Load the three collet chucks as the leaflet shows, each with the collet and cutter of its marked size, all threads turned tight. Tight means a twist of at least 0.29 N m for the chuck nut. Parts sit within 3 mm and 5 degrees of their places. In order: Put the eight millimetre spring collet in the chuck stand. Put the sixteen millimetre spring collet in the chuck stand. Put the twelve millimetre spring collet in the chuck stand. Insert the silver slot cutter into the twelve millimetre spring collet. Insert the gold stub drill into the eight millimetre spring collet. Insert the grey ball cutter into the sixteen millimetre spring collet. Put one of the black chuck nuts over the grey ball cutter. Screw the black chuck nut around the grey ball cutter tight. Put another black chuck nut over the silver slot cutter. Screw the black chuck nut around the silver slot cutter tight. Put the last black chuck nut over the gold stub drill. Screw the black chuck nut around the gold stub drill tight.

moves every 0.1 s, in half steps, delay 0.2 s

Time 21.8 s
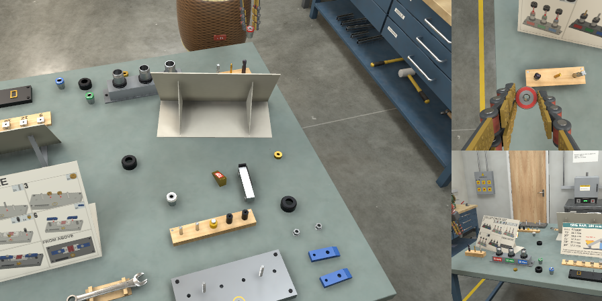C550 R528733606510595469405500468031e491607707

B513439533
B512445530
B510451526
B507459521
B506468517
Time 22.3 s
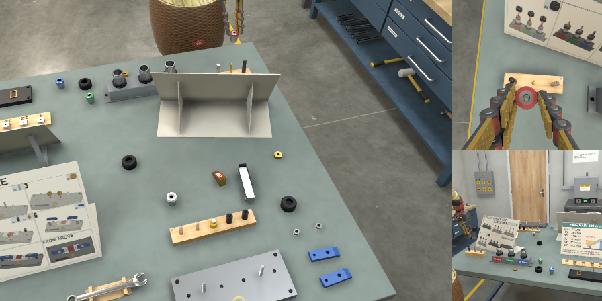C550 R514733599513595471409500458031e470607697

B504478512
B502488506
hold
hold
hold
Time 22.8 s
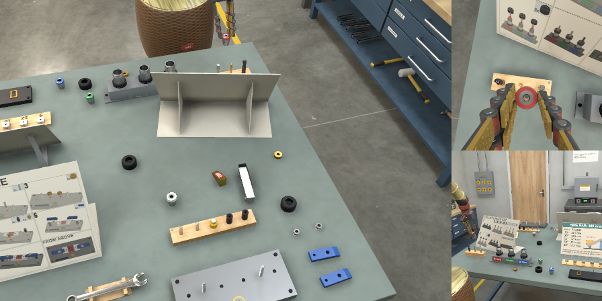C550 R507733594515595471411500454031e458607691

hold
hold
R486488497500502500500
R471482495500506500500
R444480488500512500500
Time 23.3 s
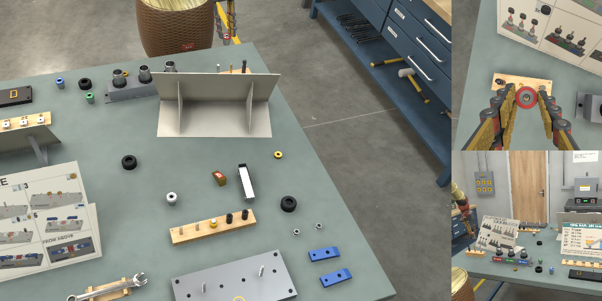C550 R508733595515595471411500454031e458607690

R415484479500520500500
R392490471500524500500
R382494468498528500500
R380502466498528502500
R382508468498528502500
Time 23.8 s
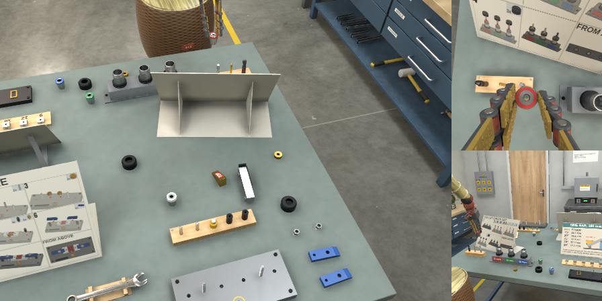C550 R493730590512595470406500465031e455606693

R390518469500526502500
R401526474500524502500
R422532480498520504500
R444538488498514502500
R469534495498508502500
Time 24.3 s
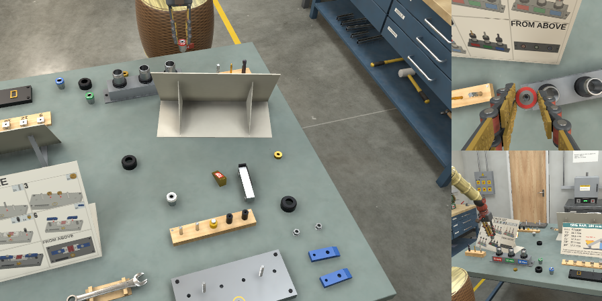C550 R465734582505595469401501486031e452607688

R486526499
R496514500
R498504502
hold
hold
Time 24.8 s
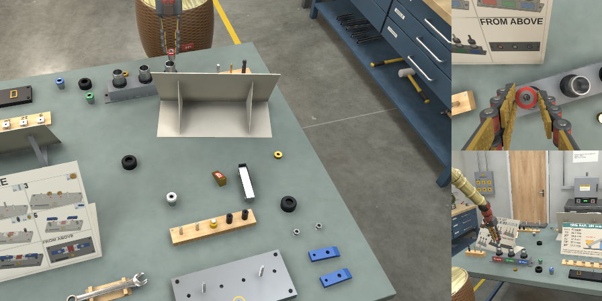C550 R457742580502595467400499493031e451609683

R495502507
R489510511
R485524514
R487534509
R493540507
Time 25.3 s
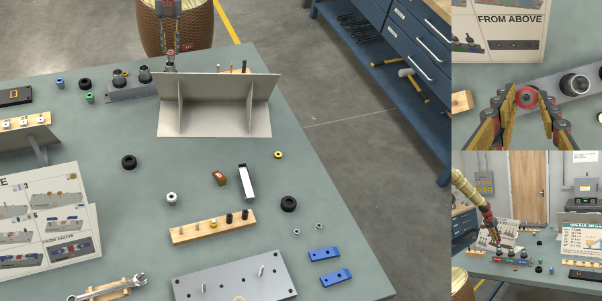C550 R457744581502595468400499493031e451609682

R496536504
R498528504
R498522502
R498514502
R500508502
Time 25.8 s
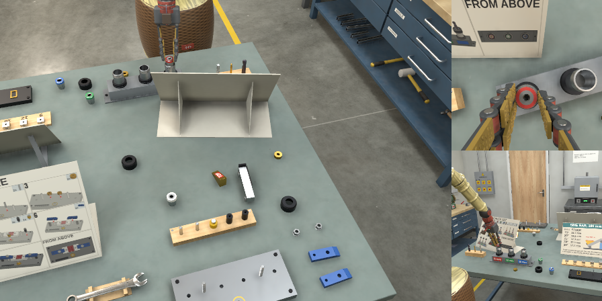C550 R455753582502595468400499493031e451612677

hold
hold
R498500502502500500511
hold
hold
